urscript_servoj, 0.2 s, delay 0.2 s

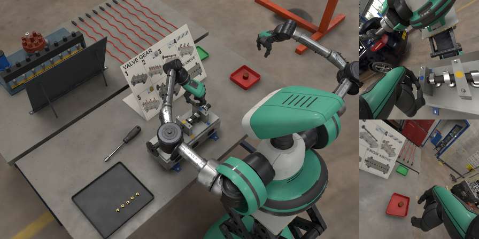R joints 110 87 -75 114 -103 86 -140, 472 -399 250, 0 0 -100, 97 -25 0, 23, tips 15 21 125, 15 73 125, 6 44 74, -10 40 66, -21 39 59. L joints 101 12 -83 58 126 -102 -95, 494 -7 154, 0 -1 -100, 84 54 0, 0, tips 18 -35 106, 19 -55 108, 7 -45 63, -10 -43 56, -22 -42 51. Torso joints 226. Base. Camera -263 698 1404, 47 -38 -80, -65 -76 -2
servoj([1.9160, 1.5138, -1.3137, 1.9920, -1.7999, 1.4976, -2.4408]) # right
rq_move(194) # right
set_thumb([0.015, 0.021, 0.125]) # right
set_index([0.015, 0.073, 0.125]) # right
set_middle([0.006, 0.044, 0.074]) # right
set_ring([-0.010, 0.040, 0.066]) # right
set_little([-0.021, 0.039, 0.059]) # right
servoj([1.7579, 0.2124, -1.4565, 1.0183, 2.1939, -1.7776, -1.6528]) # left
rq_move(255) # left
set_thumb([0.018, -0.035, 0.106]) # left
set_index([0.019, -0.055, 0.108]) # left
set_middle([0.007, -0.045, 0.063]) # left
set_ring([-0.010, -0.043, 0.056]) # left
set_little([-0.022, -0.042, 0.051]) # left
set_torso([0.226])
set_base([0.000, 0.000, 0.0000])

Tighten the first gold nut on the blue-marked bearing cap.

servoj([1.9158, 1.5122, -1.3140, 1.9932, -1.8003, 1.4982, -2.4384]) # right
rq_move(195) # right
set_ring([-0.010, 0.040, 0.065]) # right
set_little([-0.021, 0.039, 0.060]) # right
servoj([1.7940, 0.0861, -1.5192, 0.8590, 2.1921, -1.9489, -1.9287]) # left
rq_move(244) # left
set_thumb([0.018, -0.032, 0.106]) # left
set_index([0.019, -0.058, 0.108]) # left
set_middle([0.007, -0.044, 0.064]) # left
set_ring([-0.010, -0.042, 0.056]) # left
set_base([0.000, 0.000, -0.0004])
